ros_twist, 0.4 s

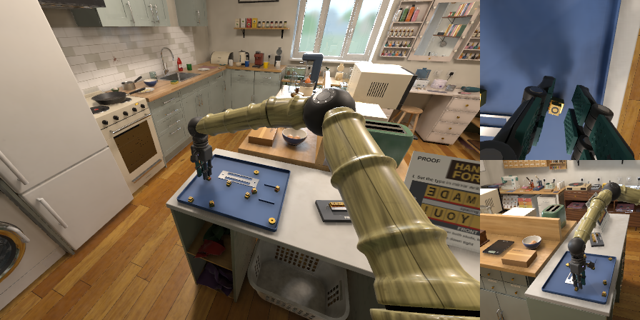R 816 164 944, -2 1 -100, 54 84 0, 24. Base. Camera 138 -1 1507, 81 0 -59, -1 -100 0

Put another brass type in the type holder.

twist: {linear: {x: 0.001, y: -0.003, z: -0.050}, angular: {x: 0.00, y: -0.01, z: -0.02}}
gripper: {position: 0.024}
cmd_vel: {linear: {x: 0.000, y: 0.000}, angular: {z: 0.000}}
